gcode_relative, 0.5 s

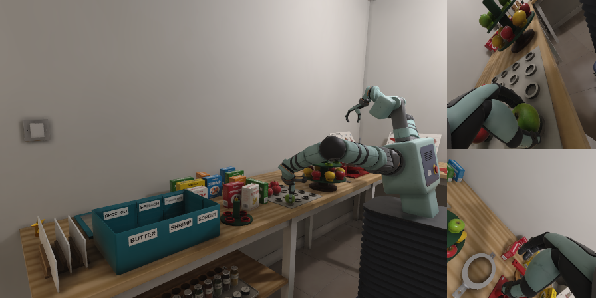R 455 -298 413, 0 0 -100, 100 0 0, 51, tips 12 7 104, 18 71 105, 4 71 105. L 450 358 36, 0 0 -100, -50 86 0, 45, tips 13 -9 104, 17 -66 105, 3 -67 105. Base. Camera -306 1463 479, 75 -64 -15, -65 -76 1

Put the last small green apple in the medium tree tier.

T1 G91 G1 X0.0 Y0.0 Z0.0 A0.0 B0.0 C0.0 S51.5
T2 G91 G1 X0.1 Y-9.1 Z30.5 A0.0 B0.0 C-0.5 S30.5
T2 M100 (middle) -0.1 -0.2 0.9
